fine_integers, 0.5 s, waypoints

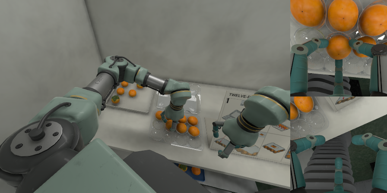R 426 -65 159, 0 0 -100, -50 -87 0, 59, tips 0 -38 139, 33 19 139, -32 19 139. L 450 162 49, 0 0 -100, 91 -42 0, 46, tips 0 32 146, 27 -16 146, -27 -15 146. Base. Head 39 46. Camera 90 51 624, 54 44 -72, 62 -78 0
42606,-6537,15940,-30313,8084,24,5903,0,-3781,13933,3258,1864,13944,-3213,1872,13948,45008,16154,4919,-26448,-16876,7,4646,0,3167,14606,2711,-1564,14624,-2686,-1492,14623,0,0,0,6741,7986

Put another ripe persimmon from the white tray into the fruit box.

42585,-6543,15957,-30312,8084,21,5917,0,-3803,13940,3245,1866,13952,-3253,1826,13938,44970,16199,4319,-26455,-16886,-16,5423,0,3536,14634,3048,-1771,14654,-3104,-1740,14658,-1,5,-3,6725,7984
